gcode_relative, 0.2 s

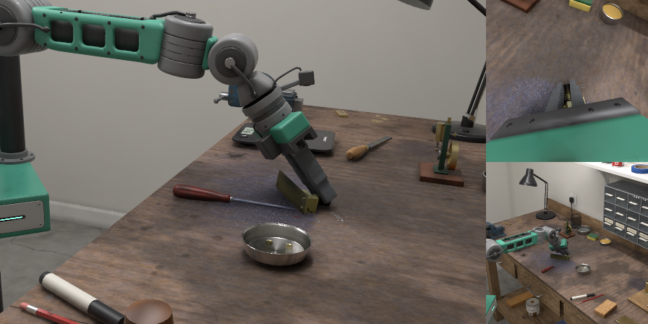R 544 550 21, 33 51 -79, 94 -17 29, 16. Camera 1207 6 338, -82 48 -31, 49 87 6

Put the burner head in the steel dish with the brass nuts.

G91 G1 X0.1 Y1.1 Z0.2 A-0.3 B-1.5 C0.0 S0.3
